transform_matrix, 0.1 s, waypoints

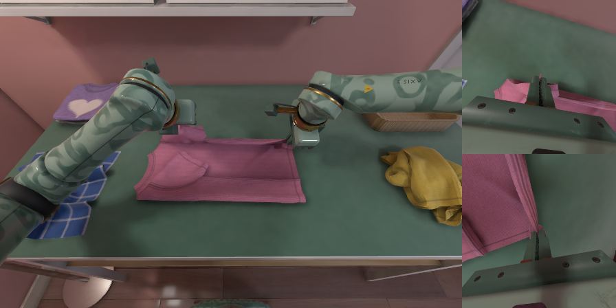R 553 -173 51, 34 0 -94, 94 0 34, 3. L 560 132 123, 67 1 -75, 1 -100 0, 4. Base. Head 0 52. Camera 180 0 456, 62 0 -78, 0 -100 0
right matrix: -0.002 0.939 0.344 0.553 1.000 0.002 -0.001 -0.173 -0.001 0.344 -0.939 0.051; gripper: 0.003
left matrix: 0.745 0.008 0.667 0.560 0.005 -1.000 0.006 0.132 0.667 -0.002 -0.745 0.123; gripper: 0.004
base: 0.000 0.000 0.000
head: -0.001 0.902

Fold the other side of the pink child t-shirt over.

right matrix: -0.001 0.912 0.410 0.541 1.000 0.001 0.000 -0.173 -0.001 0.410 -0.912 0.051; gripper: 0.005
left matrix: 0.681 0.008 0.732 0.522 0.004 -1.000 0.007 0.132 0.732 -0.002 -0.681 0.120; gripper: 0.001
base: -0.001 0.000 0.000
head: 0.008 0.894
